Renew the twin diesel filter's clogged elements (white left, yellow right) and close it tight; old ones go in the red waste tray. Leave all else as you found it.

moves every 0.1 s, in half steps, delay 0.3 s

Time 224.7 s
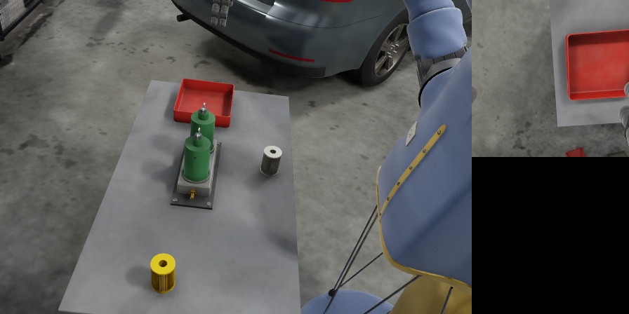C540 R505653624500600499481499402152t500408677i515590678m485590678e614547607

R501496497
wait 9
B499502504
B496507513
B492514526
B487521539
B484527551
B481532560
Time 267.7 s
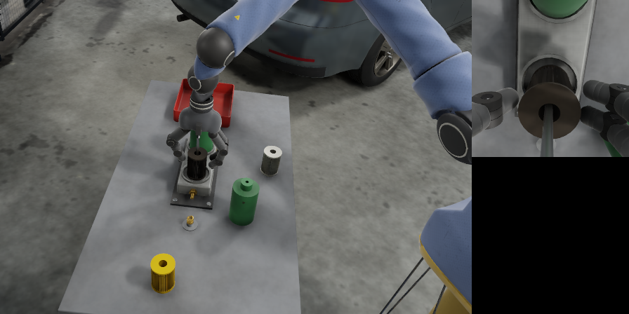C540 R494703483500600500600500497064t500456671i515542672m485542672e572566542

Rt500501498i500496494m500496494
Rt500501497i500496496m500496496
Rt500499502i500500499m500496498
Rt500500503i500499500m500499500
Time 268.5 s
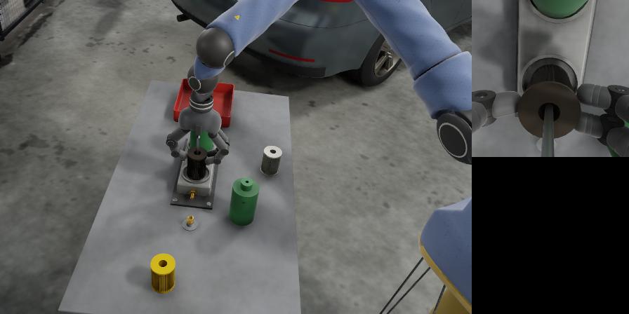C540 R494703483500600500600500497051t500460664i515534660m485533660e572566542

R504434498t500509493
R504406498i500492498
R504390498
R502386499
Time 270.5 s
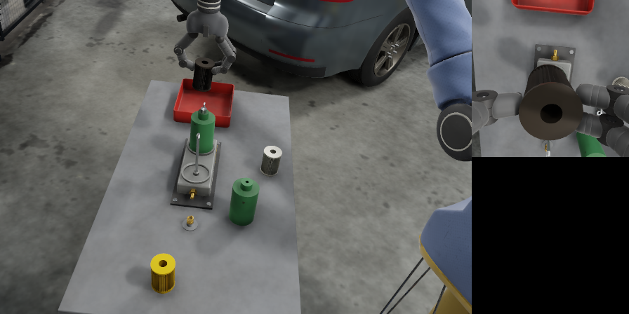C540 R494658530500600498600500497047t500463661i515533660m485532660e602544544

R504542599t500508497
R504544599
R503548598
R503550596
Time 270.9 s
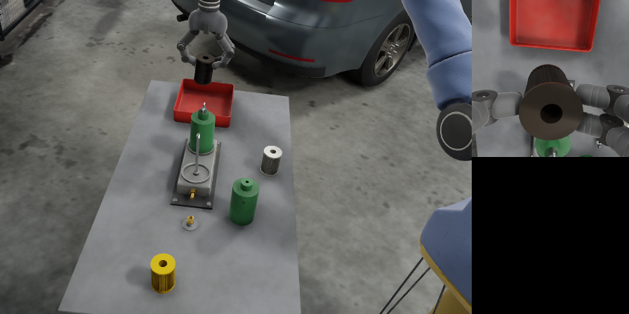C540 R493667552500600499600500496047t500463661i515533660m485532660e602550548

R504554595
R505560591
R504564584
R503572578
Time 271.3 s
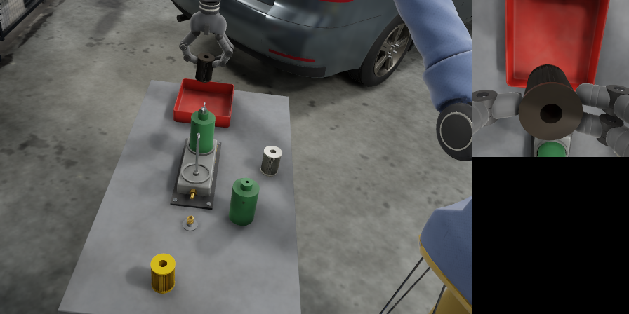C540 R493678574500600499600500496047t500463661i515533660m485532660e599556552

R504570560
R503562536
R502540514
R503514503
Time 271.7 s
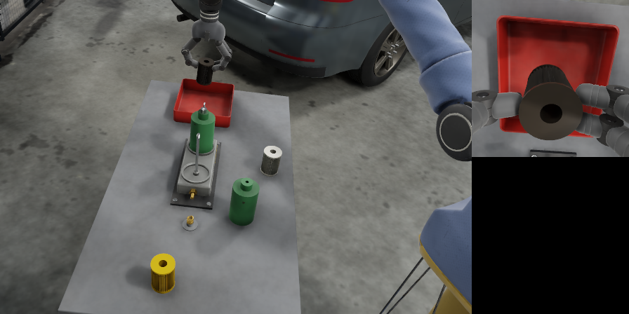C540 R493694592500600499600500496047t500463661i515533660m485532660e594566556

hold
hold
hold
hold
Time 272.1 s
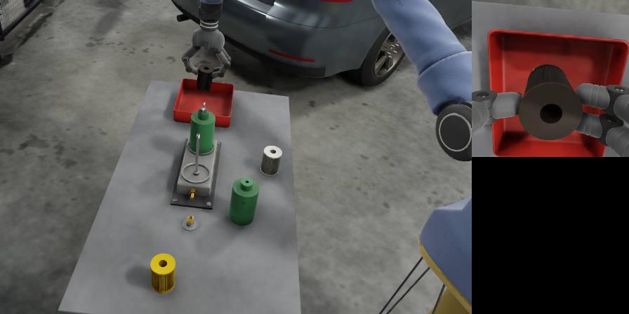C540 R493701596500600500600500496047t500463661i515533660m485532660e592572558

R501498497
hold
hold
R504502498
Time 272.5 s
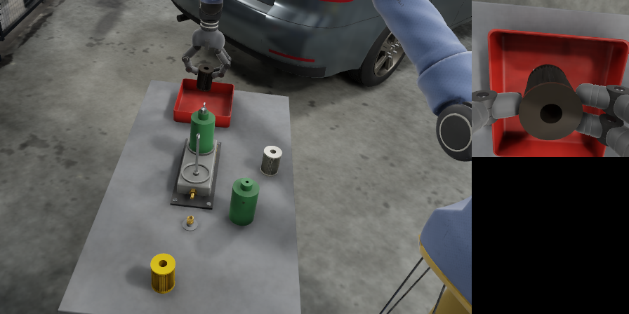C540 R493701595500600500600500496047t500463661i515533660m485532660e593572559

R509528496
R515556495
R518562496
R515550495
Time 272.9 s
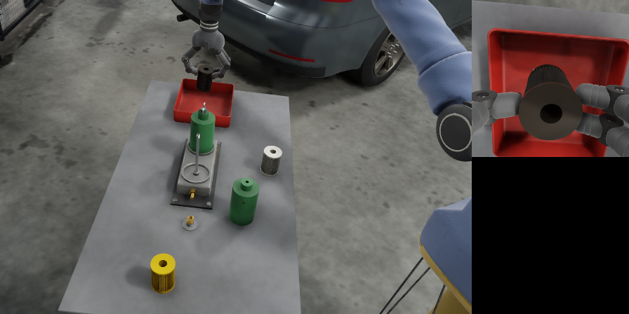C540 R493702595500600500600500496047t500463661i515533660m485532660e592573559

R511526495t500508498i500492497
hold
hold
hold
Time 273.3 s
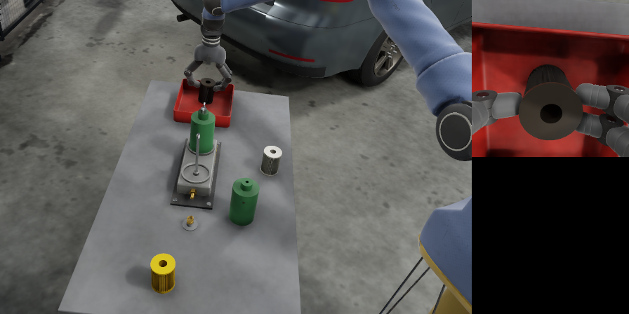C540 R496715594500600500600500496047t500463661i515533660m485532660e593579562

Rt500506498i500494498m500496499
Rt500502500i500498500m500499500
Rt500499501i500501500m500501500
Rt500498503i500502501m500502500
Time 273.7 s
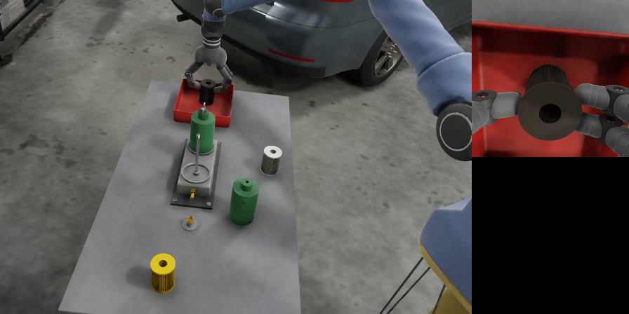C540 R496715594500600500600500496047t500462661i515532660m485531660e593579562

Rt500497505i500504504m500504502
Rt500493508i500505506m500505504
Rt500490513i500508515m500509516
Rt500494510
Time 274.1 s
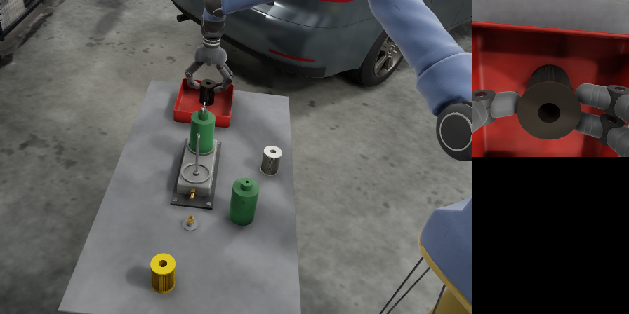C540 R496715594500600500600500496051t500460664i515534660m485533660e593579562

hold
Ri500504504m500504504
Rt500501500i500503503
Rt500502499i500503502m500503502
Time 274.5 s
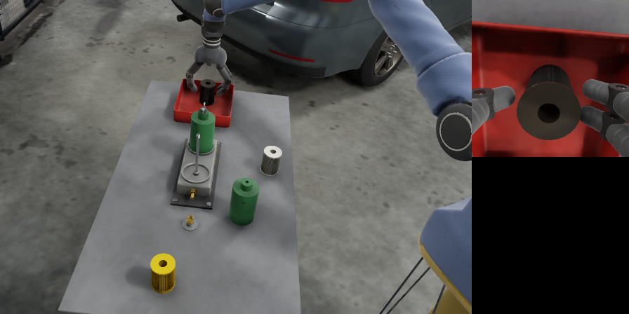C540 R496715594500600500600500496070t500451677i515543675m485543675e593579562

hold
Rt500500499
R502492499
R502466499t500499500
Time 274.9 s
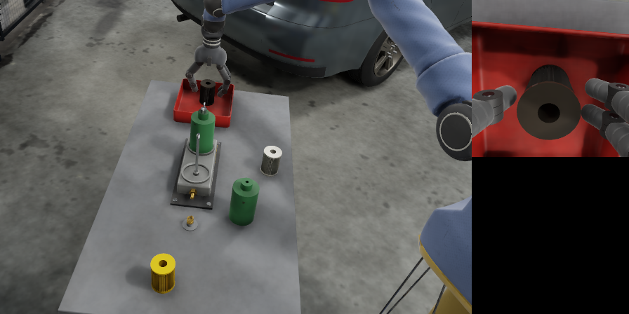C540 R496715594500600500600500496072t500452677i515547678m485546678e593579562

R504436498
R506416493
R510416484
R524434462
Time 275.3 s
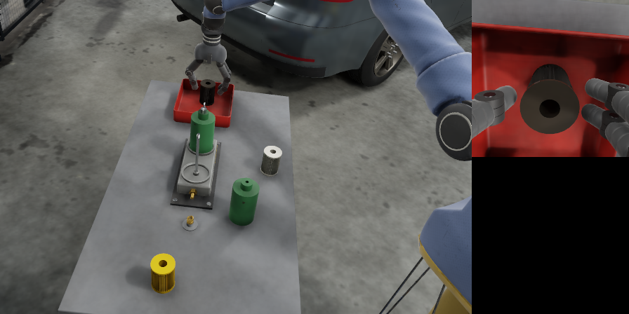C540 R496711595500600500600500496072t500452676i515547678m485547678e594578561

R542456434499500498500
R553474416
R558486407
R561494403e549490510
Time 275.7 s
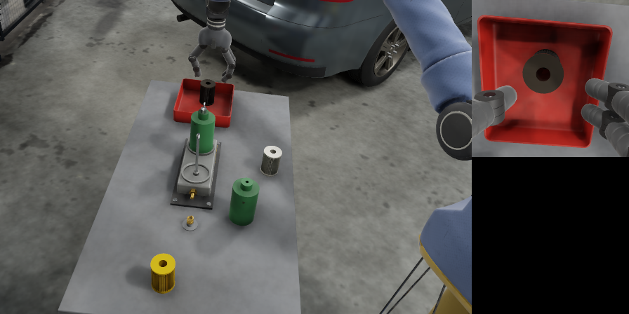C540 R500696589499600500600501496072t500452676i515547678m485547678e599567559

R561500403e544494510
R559502404
R558504402497500499500
R560506402
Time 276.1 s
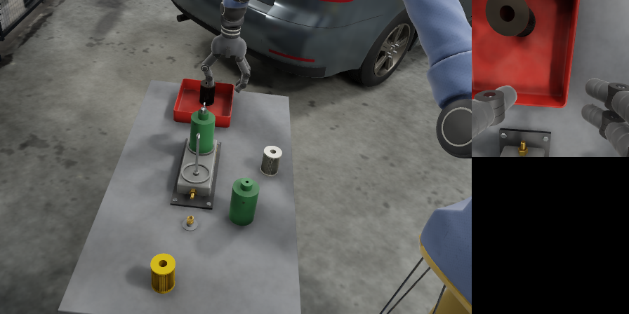C540 R512694569500600501600500496072t500452676i515547678m485547678e612560559

R561508403
R562510405
R561512403
R559514404
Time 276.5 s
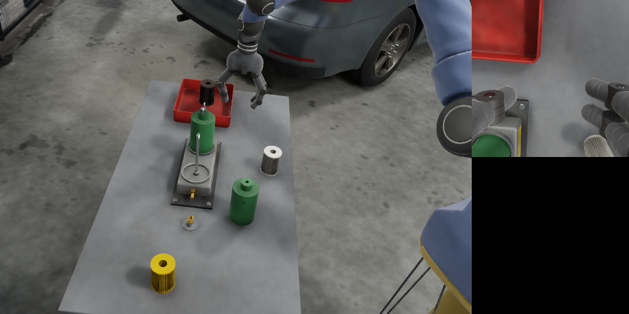C540 R525695548500600501600500496072t500452676i515547678m485547678e622556560

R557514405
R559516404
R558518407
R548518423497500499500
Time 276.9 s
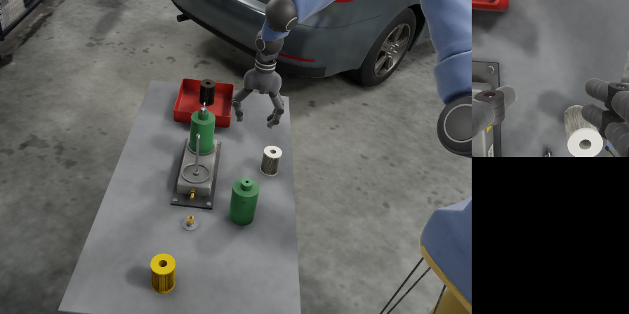C540 R538698528500600501600500496072t500452676i515547678m485547678e626556560

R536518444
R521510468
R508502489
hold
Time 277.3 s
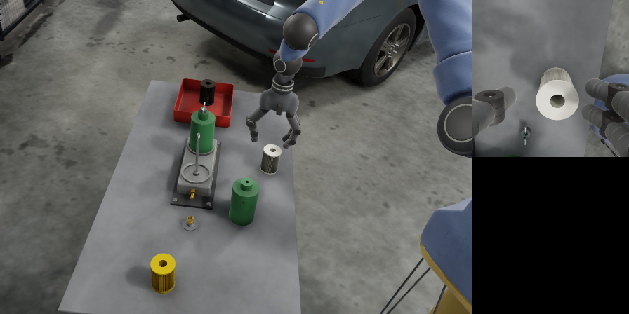C540 R549703511500600501600500496072t500452676i515547678m485547678e626557561

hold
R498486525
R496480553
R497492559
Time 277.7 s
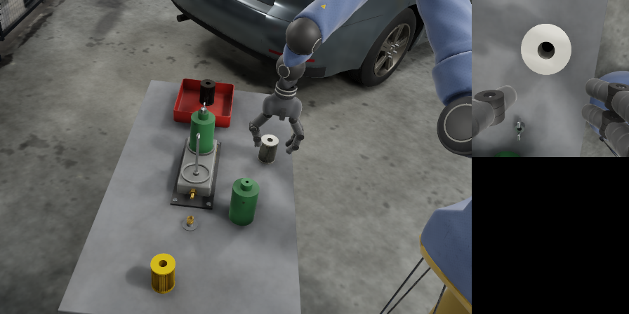C540 R551704508500600500600500496072t500452676i515547678m485547678e625559562

R498510552
R498512529
R500504509
hold
